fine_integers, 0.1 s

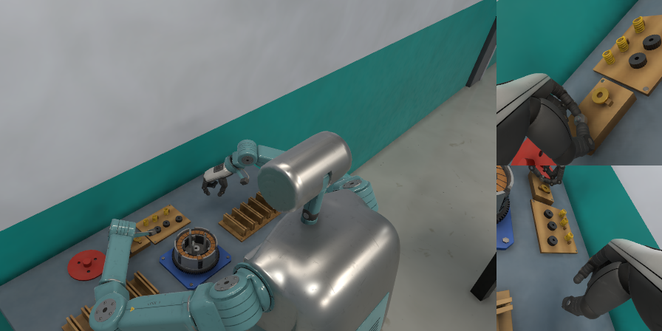R 562 -166 94, 5 -7 -100, 76 65 0, 14, tips 15 26 125, 16 67 125, 6 43 74. L 611 179 20, -2 -8 -100, -97 25 0, 5, tips 18 -32 106, 18 -61 108, 6 -44 65. Base. Camera -261 653 1142, 50 -61 -62, -72 -69 9
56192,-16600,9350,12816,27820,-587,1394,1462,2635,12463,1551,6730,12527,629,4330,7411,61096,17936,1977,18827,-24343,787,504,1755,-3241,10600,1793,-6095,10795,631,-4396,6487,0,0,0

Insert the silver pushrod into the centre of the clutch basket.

56178,-16603,9362,12816,27818,-584,1448,1473,2605,12468,1470,6805,12585,623,4324,7416,61097,17936,2976,18827,-24349,796,0,1759,-3387,10467,1830,-5728,10614,631,-4496,6287,-1,-5,0
